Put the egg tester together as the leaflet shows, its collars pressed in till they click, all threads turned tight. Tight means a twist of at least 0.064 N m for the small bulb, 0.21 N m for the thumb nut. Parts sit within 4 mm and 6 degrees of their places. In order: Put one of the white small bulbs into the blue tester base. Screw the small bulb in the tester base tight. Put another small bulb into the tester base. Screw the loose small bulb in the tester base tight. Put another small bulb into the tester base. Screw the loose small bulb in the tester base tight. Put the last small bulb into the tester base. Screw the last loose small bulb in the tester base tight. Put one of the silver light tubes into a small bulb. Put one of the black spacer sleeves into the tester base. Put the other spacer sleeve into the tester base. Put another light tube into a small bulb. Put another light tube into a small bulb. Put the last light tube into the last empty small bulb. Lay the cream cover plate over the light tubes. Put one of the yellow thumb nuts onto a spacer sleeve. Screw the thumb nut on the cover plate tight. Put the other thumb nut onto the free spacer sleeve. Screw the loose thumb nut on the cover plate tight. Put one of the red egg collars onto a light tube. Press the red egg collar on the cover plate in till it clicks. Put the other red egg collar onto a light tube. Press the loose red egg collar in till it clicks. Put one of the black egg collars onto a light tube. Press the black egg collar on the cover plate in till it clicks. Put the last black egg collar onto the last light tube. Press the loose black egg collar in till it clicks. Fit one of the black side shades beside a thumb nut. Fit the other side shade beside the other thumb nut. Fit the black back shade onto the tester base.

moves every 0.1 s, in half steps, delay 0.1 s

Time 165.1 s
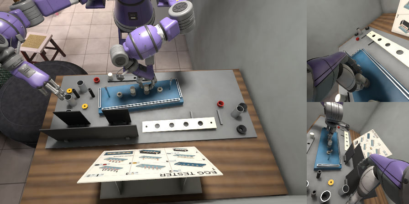C560 R400641342500600500588500452096t515488623i523606624m506606625r490540566e366612420 L493673369500600499400500494020t515472625i524436626m506436625r490460566e529603402

Lt500498500i499502500m500501500
Lt501492499i499502499m500501499r500500499
L498502501500530500500t501488497i499504498m500503498r500500497e510486503
L500502500500572500500t501487497i499506498m499505498
L502500499500598500500t501489497i499507498r500500497
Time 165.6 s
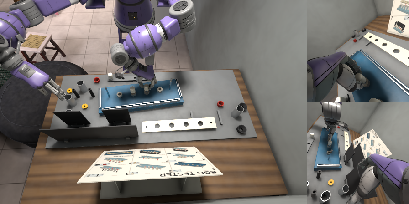C560 R400641342500600500588500452096t515488623i523606624m506606625r490540566e366612420 L493673369500600499401500510018t515470625i524437626m506437625r490460564e529602403

L502500499500602500500t501488497i499508498m500506498r500500497e558470517
L500500500500604500500r500500497
L500500500500604500500r500500497e573472528
L500500500500604500500
L500500500500604500500r500499497e586488541
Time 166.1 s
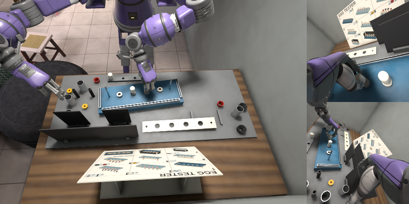C560 R400641342500600500588500452096t515488623i523606624m506606625r490540566e366612420 L493673369500600500451500587017t515470625i524438626m506438625r490460559e545595408

L500500500501604502500
L499500503501602502500e573492546
L499500503500598500500r500499499
L499500503500592500500e533476530
L499502503501582502500
